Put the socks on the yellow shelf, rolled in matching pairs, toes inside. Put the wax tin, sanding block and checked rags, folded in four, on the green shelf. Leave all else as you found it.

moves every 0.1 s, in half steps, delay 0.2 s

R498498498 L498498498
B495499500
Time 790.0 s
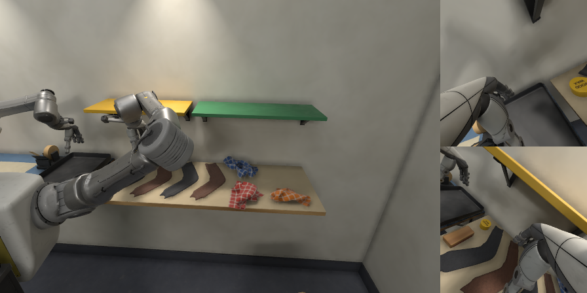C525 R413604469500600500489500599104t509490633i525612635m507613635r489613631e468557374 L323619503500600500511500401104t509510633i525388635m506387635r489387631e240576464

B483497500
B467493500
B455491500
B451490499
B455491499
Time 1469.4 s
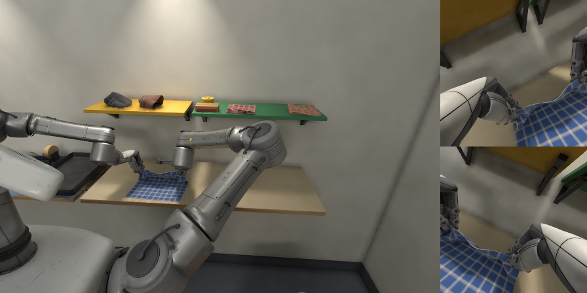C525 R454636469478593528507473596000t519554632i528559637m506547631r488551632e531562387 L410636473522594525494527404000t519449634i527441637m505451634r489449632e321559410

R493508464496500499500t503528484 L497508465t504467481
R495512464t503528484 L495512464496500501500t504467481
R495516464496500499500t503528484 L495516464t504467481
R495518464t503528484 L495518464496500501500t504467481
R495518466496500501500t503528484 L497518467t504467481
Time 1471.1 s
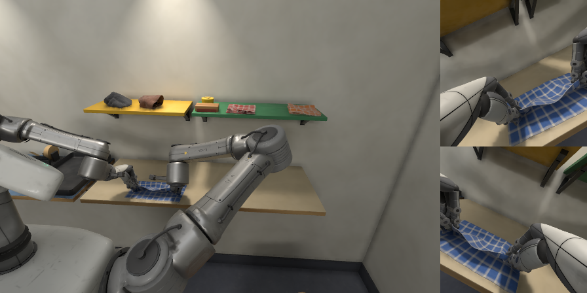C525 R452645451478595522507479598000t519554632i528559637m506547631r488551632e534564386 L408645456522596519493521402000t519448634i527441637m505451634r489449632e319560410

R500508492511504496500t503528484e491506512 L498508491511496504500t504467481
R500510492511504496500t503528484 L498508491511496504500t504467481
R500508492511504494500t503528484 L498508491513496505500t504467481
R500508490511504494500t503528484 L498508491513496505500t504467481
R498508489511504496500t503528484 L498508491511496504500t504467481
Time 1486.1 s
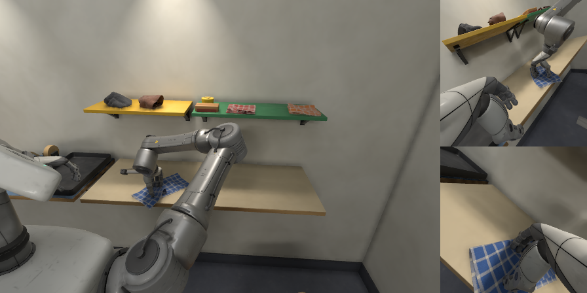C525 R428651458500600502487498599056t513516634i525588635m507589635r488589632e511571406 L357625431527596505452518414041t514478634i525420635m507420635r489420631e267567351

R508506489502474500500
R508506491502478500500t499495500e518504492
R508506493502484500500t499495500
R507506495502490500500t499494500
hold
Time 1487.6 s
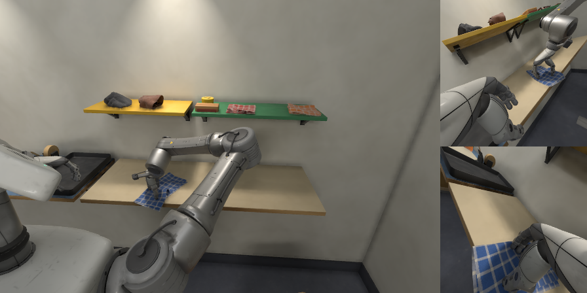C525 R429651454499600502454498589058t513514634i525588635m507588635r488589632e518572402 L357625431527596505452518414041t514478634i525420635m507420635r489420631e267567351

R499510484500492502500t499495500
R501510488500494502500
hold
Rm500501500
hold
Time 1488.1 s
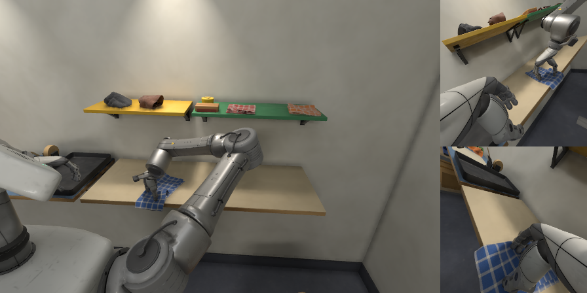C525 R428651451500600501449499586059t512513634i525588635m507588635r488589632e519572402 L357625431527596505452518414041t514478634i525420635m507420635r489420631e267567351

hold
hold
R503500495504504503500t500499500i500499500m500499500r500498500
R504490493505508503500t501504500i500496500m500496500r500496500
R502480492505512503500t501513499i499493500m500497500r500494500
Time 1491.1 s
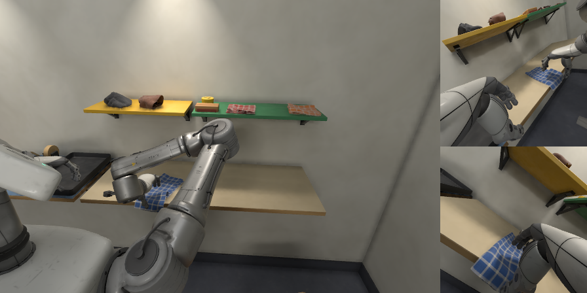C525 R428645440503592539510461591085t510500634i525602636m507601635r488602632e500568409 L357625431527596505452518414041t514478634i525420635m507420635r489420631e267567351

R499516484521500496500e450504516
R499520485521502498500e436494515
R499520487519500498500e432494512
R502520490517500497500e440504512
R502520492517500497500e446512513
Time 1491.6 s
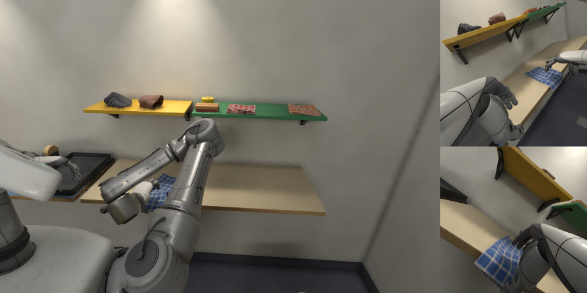C525 R428649438505583555509445583085t510500634i525602636m507602635r488602632e487568413 L357625431527596505452518414041t514478634i525420635m507420635r489420631e267567351

R503520496515502497500e448516512
R502520500513502497500e453518509
R502520502513500499500e458518507
R501520504513500499500e460518506
R501516504511500498500e464512505
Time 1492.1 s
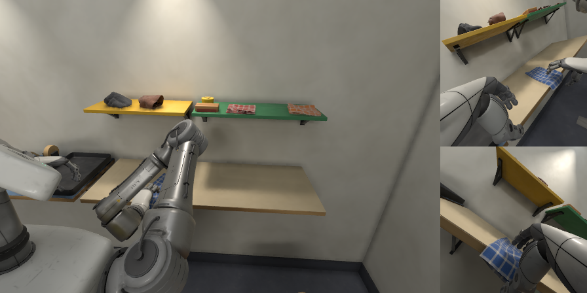C525 R428654438507575566508434574085t510500634i525602636m507602635r488602632e474572415 L357625431527596505452518414041t514478634i525420635m507420635r489420631e267567351

R501512504508500500500e471508502
R502506500e482504500
R502502498
hold
hold
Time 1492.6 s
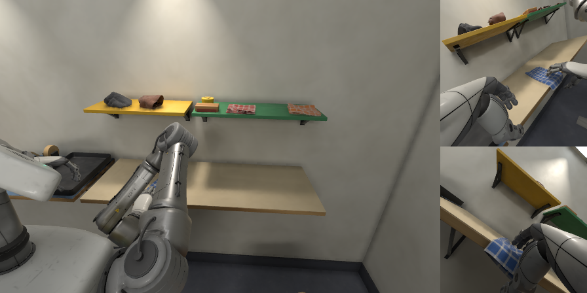C525 R428657439507571570508429570085t510500634i525602636m507602635r488602632e467574416 L357625431527596505452518414041t514478634i525420635m507420635r489420631e267568351

R501498504e498492500
R503500513e493488496
R504500519e491484494
R503500523e491484494
R503498525e491484494
R503498523e491484494
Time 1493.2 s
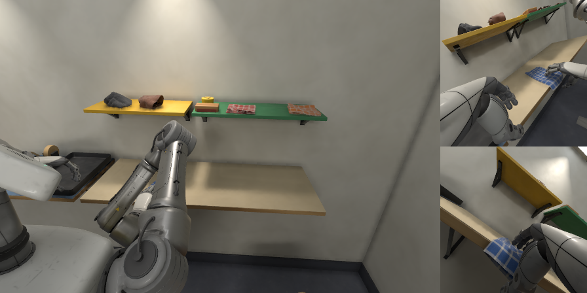C525 R429657443507571570508429570085t510500634i525602636m507602635r488602632e465571415 L357625431527596505452518414041t514478634i525420635m507420635r489420631e267567351

R504498519e489486494
R503500513e489488496
R503498507
R502498500
hold
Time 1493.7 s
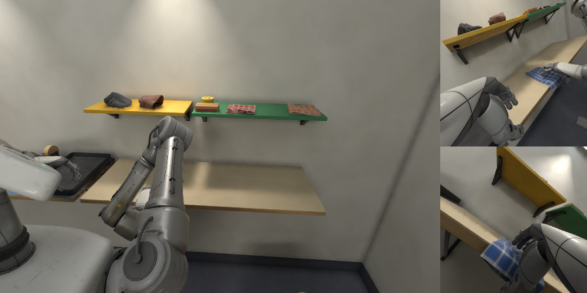C525 R429658448507571570508429570085t510500634i525602636m507602635r488602632e463567414 L357625431527596505452518414041t514478634i525420635m507420635r489420631e267567351

hold
R501496494t500502500i500497500m500497500r501498500e488494498
R500492490t501506500i500494500m500493500r501494500e481488494
R499490487t501509500i500491500m500490500r500491500e477484491
R501488488t502511500i500490500m500489500r500489500e476484489
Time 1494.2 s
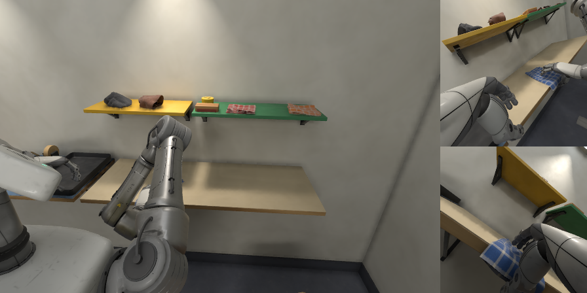C525 R429657448507571570508429570083t510501634i525600636m507600635r489601632e461566413 L357625431527596505452518414041t514478634i525420635m507420635r489420631e267567351

R501488484t502511500i500489500m500489500r500489500e477482491
R500486482t501509500i500496500m500495500r500496500e477482491
R500486482t501503500i500495500m500496500r500496500e478482489
R501486484t500503500e478482487
R501484484t500505499i500495499m500497499r500494500e477480485
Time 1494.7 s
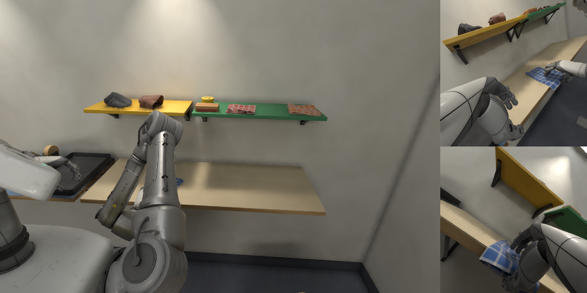C525 R429654444507571570508429570055t513516634i525587636m507586636r489587632e455561410 L357625431527596505452518414041t514478634i525420635m507420635r489420631e267567351

R499484485t500499500i500499500m500499500r500499500e479480485
R501486488t500501500e480482488
R500486492t500499500e482482488
R501488496e490484490
R502490498
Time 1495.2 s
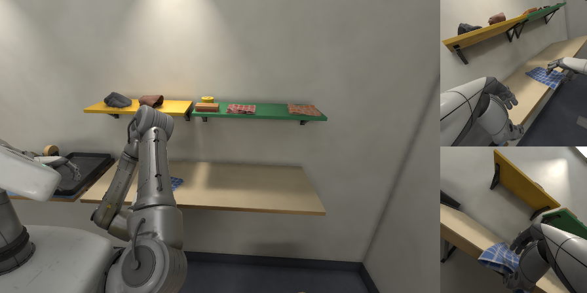C525 R428651441507571570508429570051t513517634i525584636m507584635r489585632e449555406 L357625431527596505452518414041t514478634i525420635m507420635r489420631e267567351

R502490500
R502490500
hold
hold
hold
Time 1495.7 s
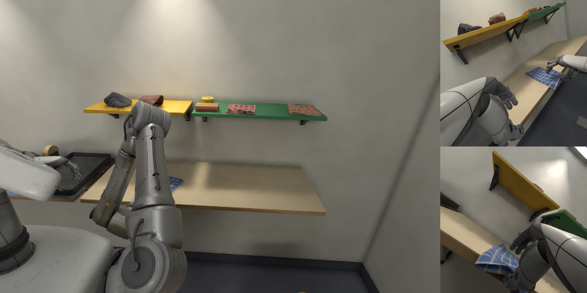C525 R428648441507571570508429570050t513518634i525585636m507584635r489585632e450553405 L357625431527596505452518414041t514478634i525420635m507420635r489420631e267567351

R501498496t500503501i500496500m500496500r500496500
R501498494t501506501i500493500m500493500r500492500
R502498492t502510501i500490500m500490500r500489500
R502498492t502511500m500495500r500494499
R502498492t501505500i500494500m500495500r500494500
R500498492i500498500m500499500r500495500
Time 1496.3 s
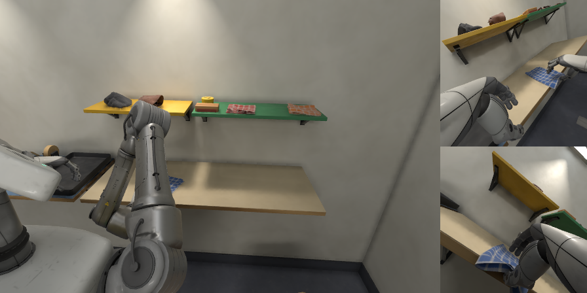C525 R428648440507571570508429570035t514525635i525576636m507576636r489576632e449553405 L357625431527596505452518414041t514478634i525420635m507420635r489420631e267567351

R500500492t500507498i499495499m500496499r500493500e488500498
R500500492t500501500i500498500m500498500r500499500e479496493
R502498492t500503499i500497499r500499500e475494491
R501498494t500509498i500495499m500497499r500498500e480494490
Rt500501500i500499500m500499500r500500499e487496493
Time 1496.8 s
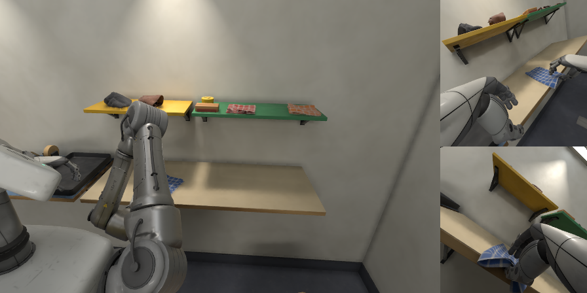C525 R428648439507571570508429570023t516532634i525570635m507572635r489569631e447553404 L357625431527596505452518414041t514478634i525420635m507420635r489420631e267567351

R501498496t500497501i500502501r500502500
hold
R502498498
hold
hold
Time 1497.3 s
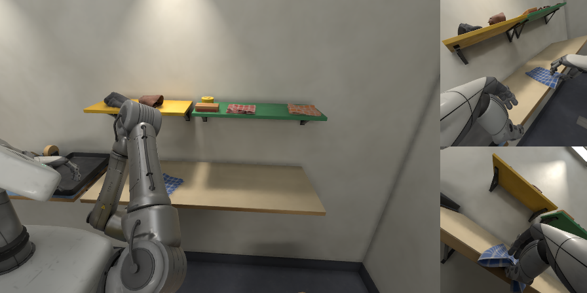C525 R428648438507571570508429570024t515531634i525571636m507571635r489571631e444552402 L357625431527596505452518414041t514478634i525420635m507420635r489420631e267567351

hold
R502498498
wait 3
R501498494
R502498492
R500500490
R501500488
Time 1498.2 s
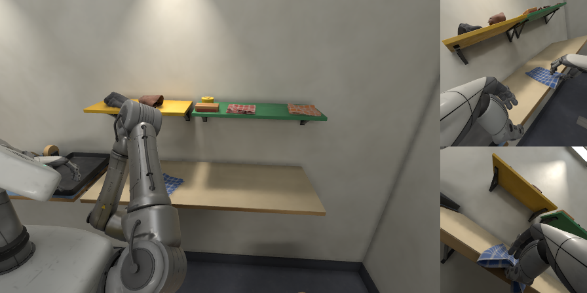C525 R428648438507571570508429570024t515531634i525571636m507571635r489571632e444552402 L357625431527596505452518414041t514478634i525420635m507420635r489420631e267567351

R501500488
R502500490
hold
hold
hold
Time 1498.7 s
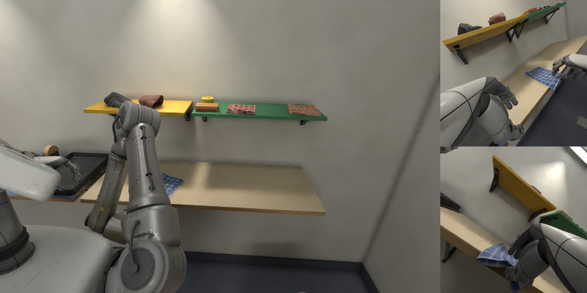C525 R428649436507571570508429570024t515531634i525571636m507571635r489571632e443552403 L357625431527596505452518414041t514478634i525420635m507420635r489420631e267567351

R500498490t500497500i500503500m500503500r500503500
R500500482t499494500i500506500m500506500r500506500
R502500482t499491500i500509500m500509500r500509500
R501502488t498489500i500511500m500511500r500511500
R501504494t498489500i500511500m500511500r500511500
R501504496t498489500i500511500m500511500r500511500
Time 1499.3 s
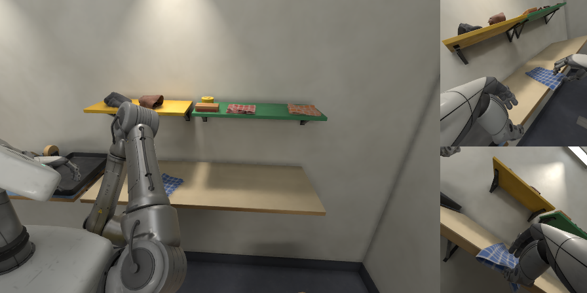C525 R428649433507571570508429570038t514524634i525578636m507578635r489579632e441554403 L357625431527596505452518414041t514478634i525420635m507420635r489420631e267567351

R502506498t498489500i500511500m500511500r500511500
R502508498t498489499i500511500m500511500r500511500
R502508500t499491499i500508500m500508500r500509500
R502508500m500505500
R502510500
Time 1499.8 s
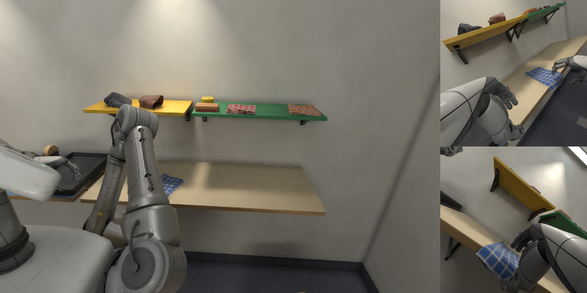C525 R428651433507571570508429570072t511507634i525595636m507596635r489596632e440556404 L357625431527596505452518414041t514478634i525420635m507420635r489420631e267567351

R502510500
R502510500
R502508500
R502508502
R503510505
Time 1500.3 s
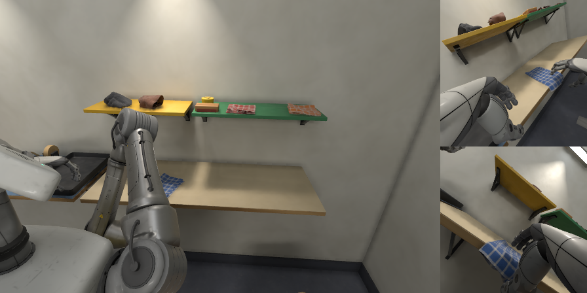C525 R428654433507571570508429570079t511503634i525598636m507599635r489600632e440559405 L357625431527596505452518414041t514478634i525420635m507420635r489420631e267567351

R503510507
R503510507
R503510507
R503510507
hold
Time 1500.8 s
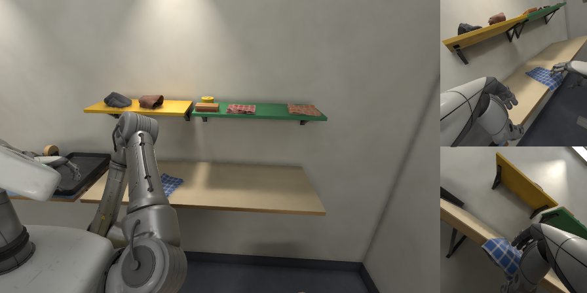C525 R428656435507571570508429570079t511503634i525598636m507599635r489600632e440561406 L357625431527596505452518414041t514478634i525420635m507420635r489420631e267567351

hold
hold
hold
R500504498
R502508498
R502508498
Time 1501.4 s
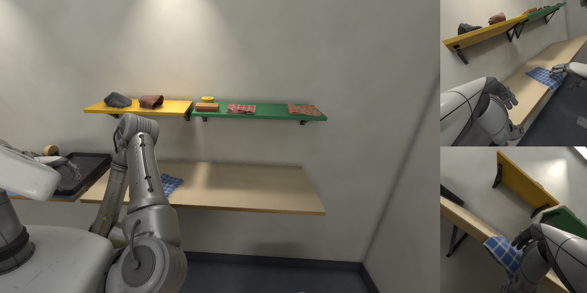C525 R428658436507571570508429570079t511503634i525598636m507599635r489600632e440563407 L357625431527596505452518414041t514478634i525420635m507420635r489420631e267567351

R502506498
R502504500
R501502504
R502500509
R503498513
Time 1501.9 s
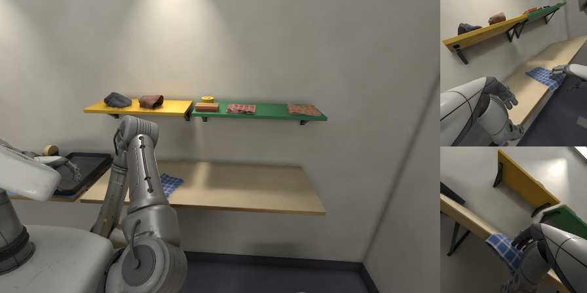C525 R428660437507571570508429570079t511503634i525598636m507599635r489600632e439564407 L357625431527596505452518414041t514478634i525420635m507420635r489420631e267567351

R503498515
R503498513
R504498511
R502498509
hold
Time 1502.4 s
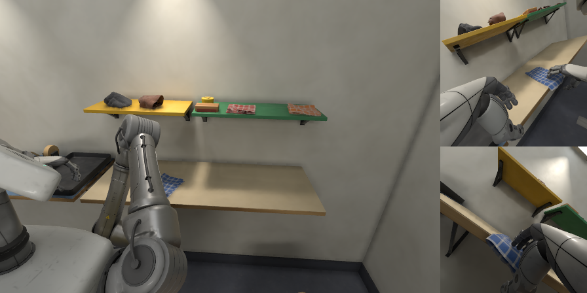C525 R429660441507571570508429570079t511503634i525598636m507599635r489600632e441563407 L357625431527596505452518414041t514478634i525420635m507420635r489420631e267567351

hold
hold
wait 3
R502500498
R502502498500498502500
R502504498501496504500
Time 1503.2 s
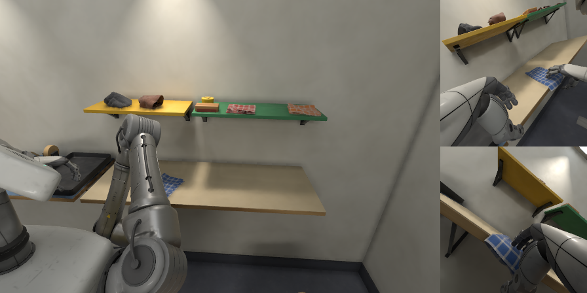C525 R429660442507571570508429570079t511503634i525598636m507599635r489600632e441563407 L357625431527596505452518414041t514478634i525420635m507420635r489420631e267567351

R502504498501496504500
hold
Ri500499500
hold
Rm500498500
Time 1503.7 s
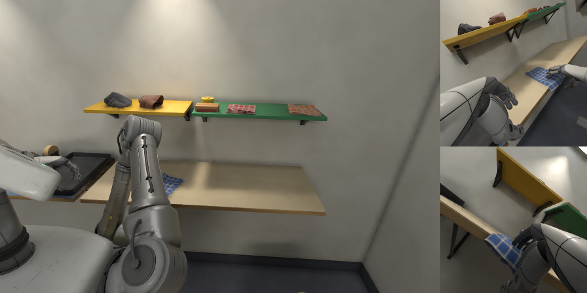C525 R429661441504570571508429570080t511503634i525599636m507600635r489600632e442564408 L357625431527596505452518414041t514478634i525420635m507420635r489420631e267567351

hold
hold
R502500502
R503500507m499497500
R504500511i500498499
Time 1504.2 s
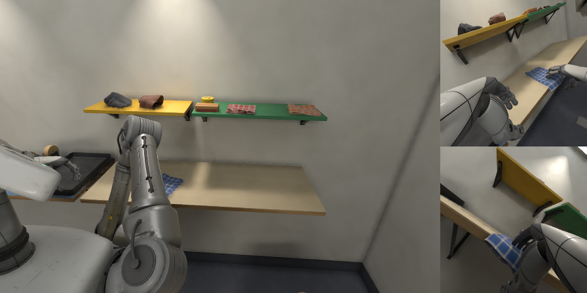C525 R429661442504570571508429570080t511503633i525599635m507600635r489600632e442564408 L357625431527596505452518414041t514478634i525420635m507420635r489420631e267567351

R503500513
R503500513
R503500513i500499500
R501502513i500499501m500498501
R500502508m501498501
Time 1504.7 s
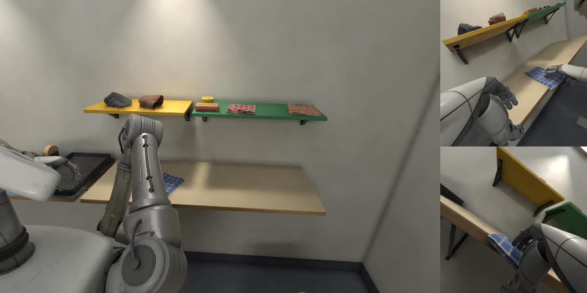C525 R429660445504570571508429570079t511503633i525598634m506599635r489600632e443563408 L357625431527596505452518414041t514478634i525420635m507420635r489420631e267567351

R501500504i500499501
hold
hold
hold
R500494498498502498500t500502500m500498500
R501486496t501506501i500496500m500496500r500497500
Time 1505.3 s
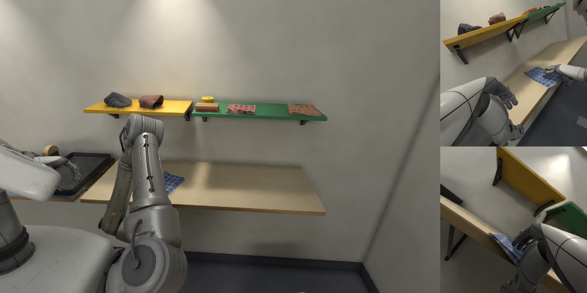C525 R429660446504570571508429570079t511503633i525598635m507599636r489600632e443563408 L357625431527596505452518414041t514478634i525420635m507420635r489420631e267567351

R499482494498502498500t501509501i500493500m500493500r500493500
R501482494498502498500t502511501i500490500m500491500r500490500
R501486496500502498500t502510500i500489500m500489500r500489500
R501490496t501508500i500489500m500489500r500489500
R501492496t501508500i500489500m500489500r500489500
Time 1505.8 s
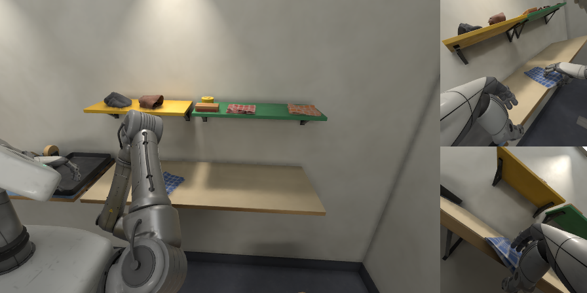C525 R429657446507571570507429570058t513514635i525588636m507588636r489590632e443559406 L357625431527596505452518414041t514478634i525420635m507420635r489420631e267567351

R501494494t501509500i500489500m500489500r500489500
R501494494t502510500i500494500r500489500
R501494494t500498500i500494500m500494500r500494500
R501494494t501507498i500495499m500497499r500494500
R501494494t502523494i499487496m500493497r500494500
